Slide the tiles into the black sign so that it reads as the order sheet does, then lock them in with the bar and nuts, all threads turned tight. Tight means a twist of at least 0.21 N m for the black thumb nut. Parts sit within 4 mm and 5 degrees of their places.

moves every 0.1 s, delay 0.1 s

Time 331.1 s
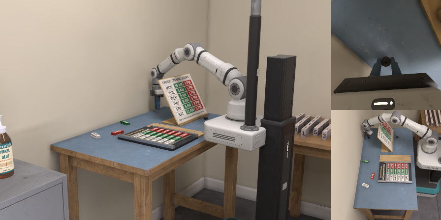C514 R486663906501600500546499411026e539561844

R484491440500461499500
R483492437499460499500
R482493437499459499500
R482495437499459499500
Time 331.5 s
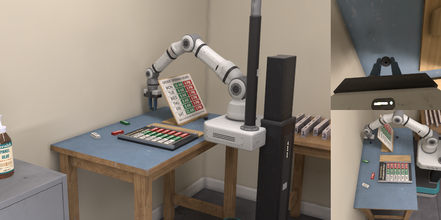C514 R479660882503600500586498449026e535549830

R483496436499459500500
R488497436498460500500
R495498438498461500500
R503499440499462500500
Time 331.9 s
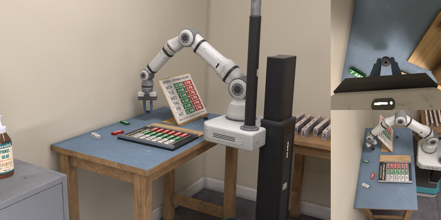C514 R473659856503600500600497503026e532541817

R508499439499461501500
R513499438499460501500
R516499438499460501500
R517500442499462500500
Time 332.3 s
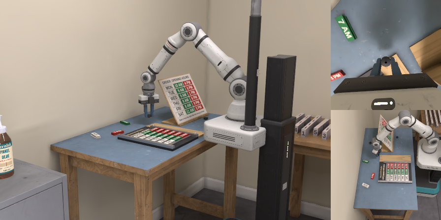C514 R478659831501600501583499555026e534532804

R515500449499467500500
R512501461499475500500
R508503474499484501500
R504503486499491501500
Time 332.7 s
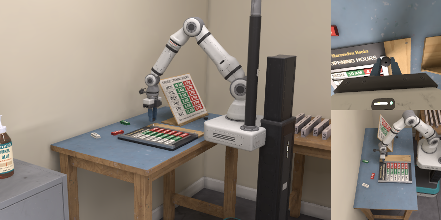C514 R482659815500600500558500582026e536527796

R502502494
hold
hold
R500500500
hold
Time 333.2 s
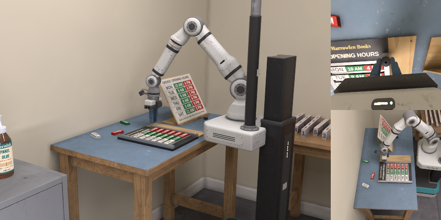C514 R483660813500600500555500584026e536527795

hold
R500501500
R500503500
R499505500
R500505500
R500504500
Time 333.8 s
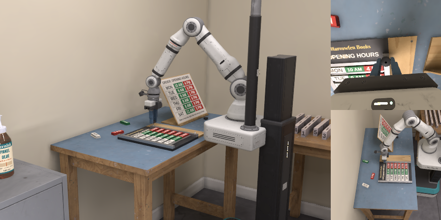C514 R483661813500600500555500584026e534528796

R501504500
R500505500
R500505500
R500504500
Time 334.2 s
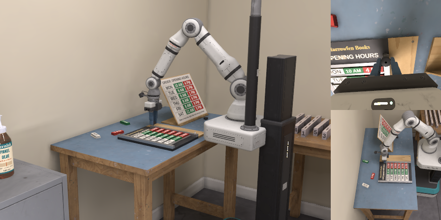C514 R483663813500600500555500584026e534529796

hold
hold
R500502500500523500500
R500502500499546500500
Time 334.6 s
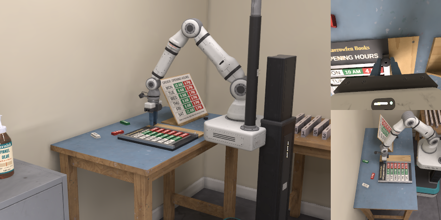C514 R483663813500600500557500582025e533529796

R500502500499559500500
R500502500499560500500
R500502500499560500500
R500502500499560500500
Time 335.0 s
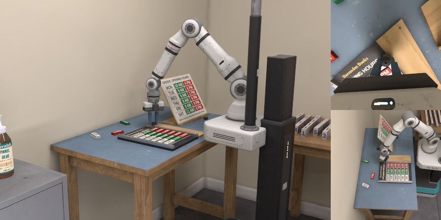C514 R483663813500600500598500517025e533529796

R500502500499560500500
R499502500499560500500
R499502500499561500500
R499502500499561500500
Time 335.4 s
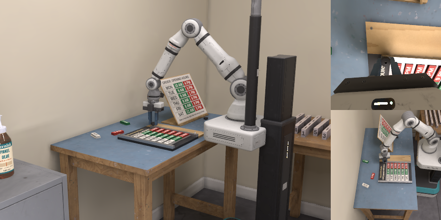C514 R483663813500600500585500448025e533529796

R499502500499561500500
R499502500499560500500
R499502500499560500500
R499502500499560500500
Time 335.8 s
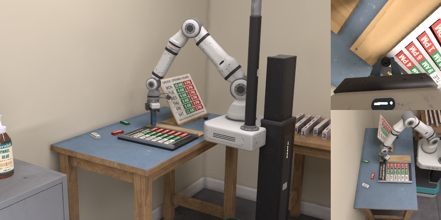C514 R483664813500600500518500402025e533529796

R499502500499561500500
R499501500499561500500
R499501500498560500500
R499502500498560500500
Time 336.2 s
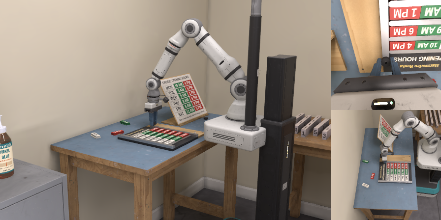C514 R483664813500600500432500427025e533529796

R500502500499561500500
R500502500499561500500
R500501500499560500500
R500501500499560500500
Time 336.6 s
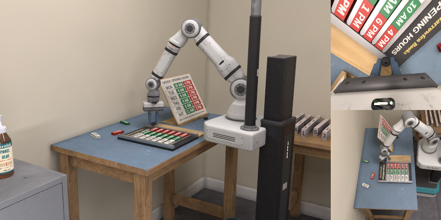C514 R483664813500600500400500491025e533529796

R500501500500561500500
R500501500500561500500
R500501500499560500500
R500502500499560500500
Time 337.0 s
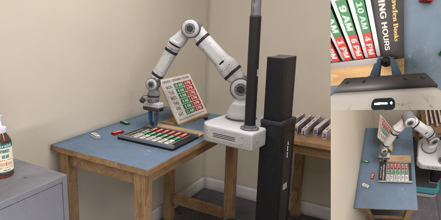C514 R483664813500600500427500568025e533529796

R500501500500560500500
R500501500500556500500
R500501500499537500500
R500501500499516500500
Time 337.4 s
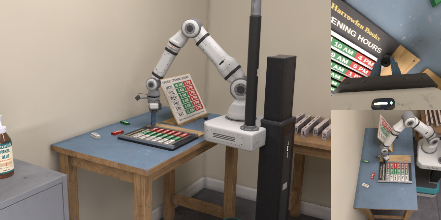C514 R483664813500600500499500600025e533529796

hold
hold
R500501500500500500510
hold
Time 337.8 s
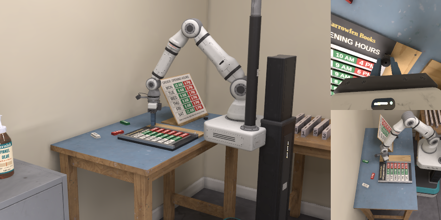C514 R483664813500600500513500599025e533529796

hold
hold
R500500500500496500500
R500500500500475500500
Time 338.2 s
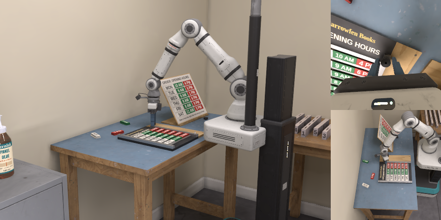C514 R483664813500600500513500599035e533529796

R500500500500453500500
R501499500500440500500
R501499500500437500500
R500499500500436500500
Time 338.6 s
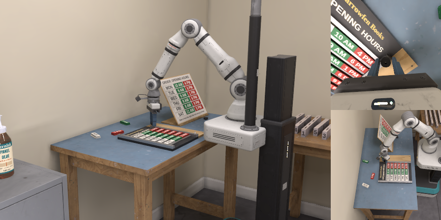C514 R483664813500600499451501587035e533529796

R500500500501436500500
R500500500501436501500
R500500500500437501500
R500499500500437500500
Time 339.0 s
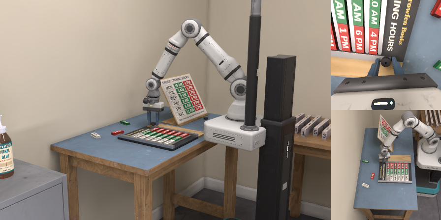C514 R483664813500600500401500516035e533529796

R500500500500436500500
R500500499500436500500
R500500500501437500500
R500499500501437501500
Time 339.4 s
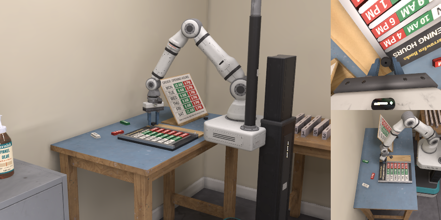C514 R483664813500600499425499434035e533529796

R500499500500436501500
R501499500500436500500
R500500500501436500500
R500500500501437500500
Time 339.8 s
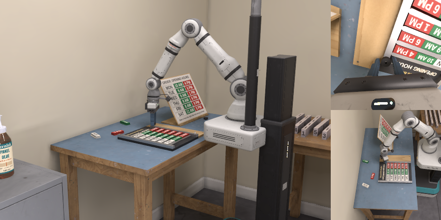C514 R483664813500600499493499400035e533529796

R500500500501437500500
R500499500500437500500
R500499500500436501500
R500499500500436501500
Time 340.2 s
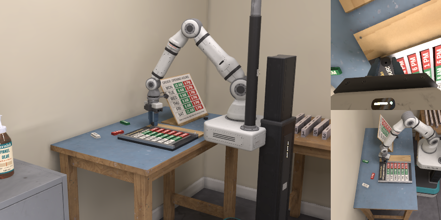C514 R483664813500600499579499439035e533529796

R501500500501436501500
R500500500501437500500
R500500500501437500500
R500499500500436500500
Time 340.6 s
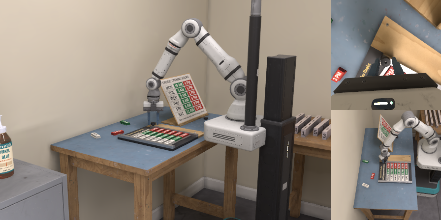C514 R483663813500600500597500523035e533529796

R500500500500440500500
R500500500500461501500
R500500500500484501500
hold
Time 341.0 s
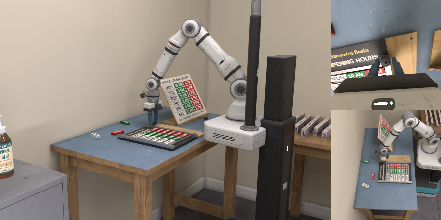C514 R483664813500600499561501579035e533529796

hold
hold
R500500500500500500465
hold
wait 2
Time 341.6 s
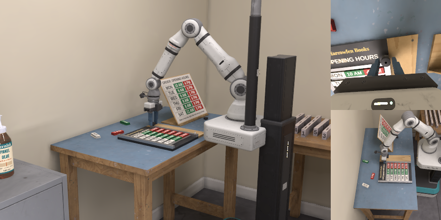C514 R483663813499600499561501580035e533529796

hold
hold
R501500500500513499500
R501500500500535499500
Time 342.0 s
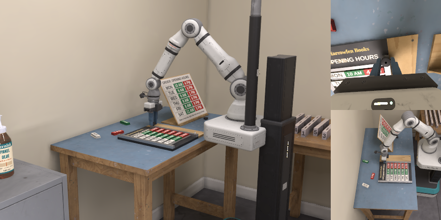C514 R483663813500600499561501579027e533529796

R501500500500552499500
R501500500500558500500
R501500500500559500500
R501500500499559499500
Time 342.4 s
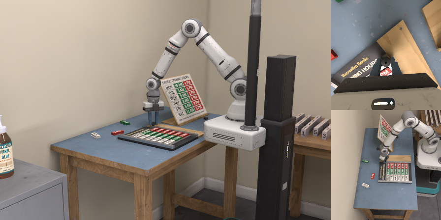C514 R483663813500600500595500531027e533529796

R501500500499559499500
R501500500499560500500
R501500500500560500500
R501500499499559499500
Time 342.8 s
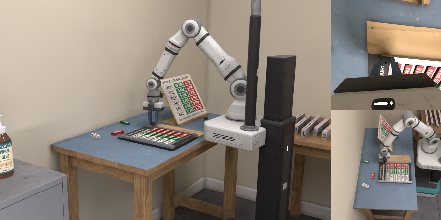C514 R483664813499600500581500442027e533529796

R501500499499559499500
R501500499499559499500
R501500499499560499500
R501500499499560499500
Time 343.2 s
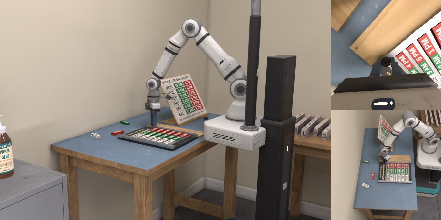C514 R483664813500600500513500401027e533529796

R500500499499560500500
R500500499499559500500
R500500499499559500500
R500500499499559500500
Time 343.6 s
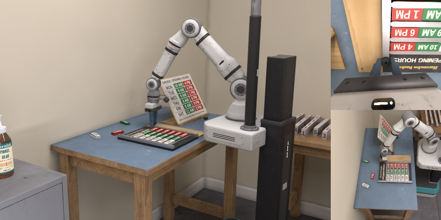C514 R483664813500600500443500418027e533529796

R500500500499560500500
R500500500499560500500
R500500500499560500500
R500500500499559500500
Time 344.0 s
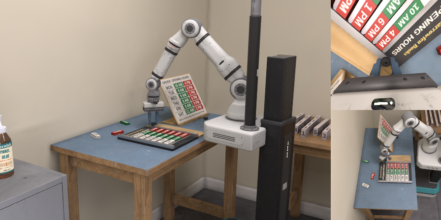C514 R483664813500600500400500496027e533529796

R500500500499559500500
R500500500500559500500
R500500500500560500500
R500500500500560500500
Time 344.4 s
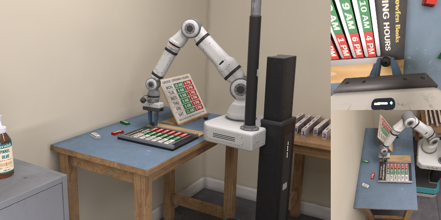C514 R483664813500600499423500563027e533529796

R500500500499559500500
R501500500499559500500
R501500500500547500500
R501500500500525499500
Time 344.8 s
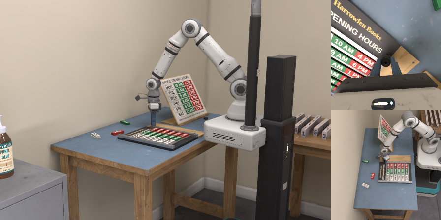C514 R483664813500600499494501600027e533529796

hold
hold
R501500500500500500500
hold
hold
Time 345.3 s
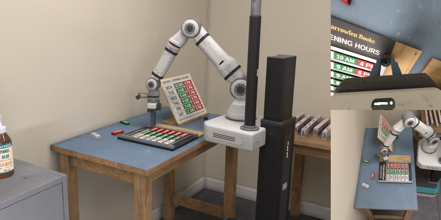C514 R483664813500600500517500599027e533529796

R501500500500500500510
R501500500500500500508
hold
R500499500
R499499500500496500500
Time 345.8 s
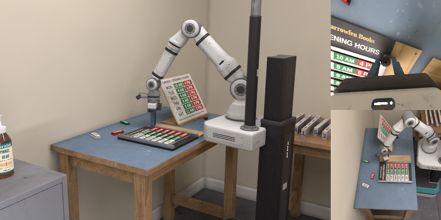C514 R483664813500600500517500599035e533529796

R499499500500476500500
R500500500500455500500
R500500500500443500500
R500500500500440500500
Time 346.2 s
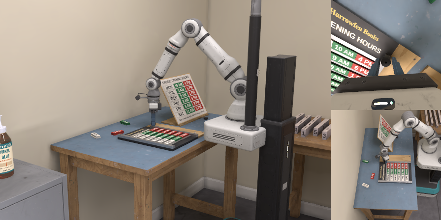C514 R483664813500600499476501597035e533529796

R500500500500440501500
R500500500500440501500
R500499500501440501500
R500499500501440500500
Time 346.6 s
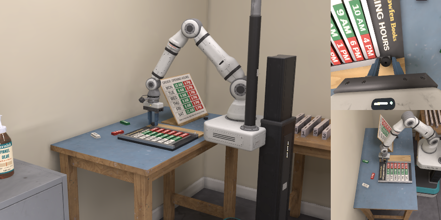C514 R483664813500600499412500547035e533529796

R500500499501440500500
R501500500500440500500
R501500500500440500500
R500500500500440500500
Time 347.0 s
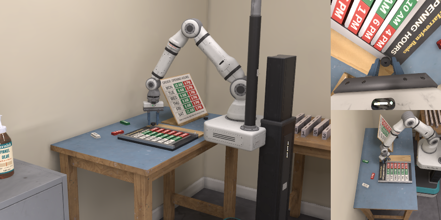C514 R483664813500600500403500476035e533529796

R500500500500440500500
R500500500500440500500
R500500500501440501500
R500500500501439501500
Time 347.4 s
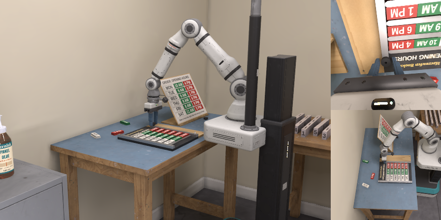C514 R483664813500600499462499408035e533529796

R500499500501439500500
R500499500500440500500
R500500500500440500500
R501500500500440500500
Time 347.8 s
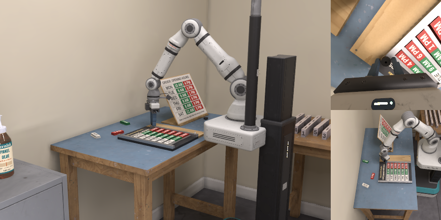C514 R483664813500600499544499410035e533529796

R500500500501440500500
R500500500500440501500
R500500500500440501500
R500500500500440501500
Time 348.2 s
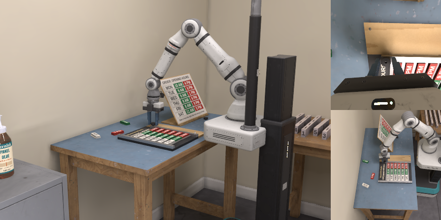C514 R483664813500600499596500472035e533529796

R500499500501440500500
R500499500501440500500
R500500500500440501500
R500500500500444501500
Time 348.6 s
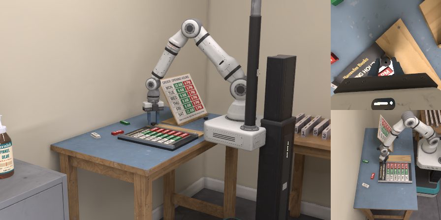C514 R483664813500600500585500553035e533529796

R501500500500463500500
hold
R500500500500497500500
hold
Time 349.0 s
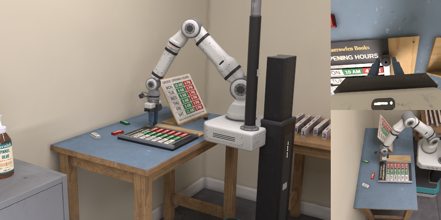C514 R483664813500600499555501584035e533529796

hold
R500500500500501500465
hold
hold
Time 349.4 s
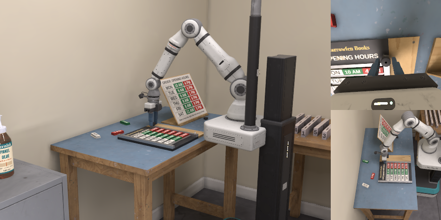C514 R483664813500600499555501584035e533529796

hold
hold
hold
R500499500500512500500
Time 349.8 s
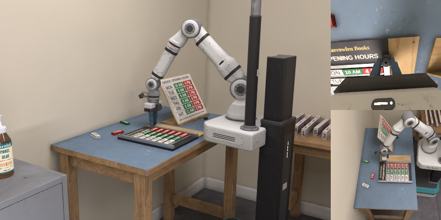C514 R483664813500600499555501583026e533529796

R500499500500534500500
R500499500500552500500
R500499499500559500500
R500499499500560500500
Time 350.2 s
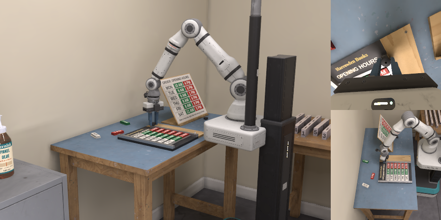C514 R483664813500600500588500547026e533529796

R500499499499561500500
R500499499499561500500
R500499499499560500500
R500499499499560499500
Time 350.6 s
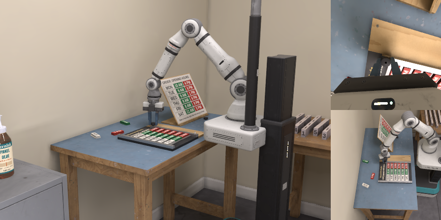C514 R483664813499600500590500455026e533529796

R500499499499560499500
R500499499499560499500
R500499500499560500500
R500499500499560500500
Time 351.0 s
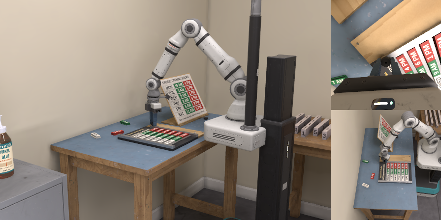C514 R483664813500600500537500407026e533529796

R500500500499560500500
R500500500499560500500
R500500500499561500500
R500499500499561500500
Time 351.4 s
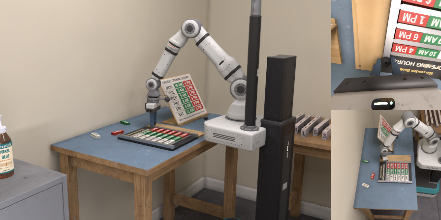C514 R483664813500600500456500410026e533529796

R500499500499560500500
R500500500499560500500
R500500500500560500500
R500500500500560500500
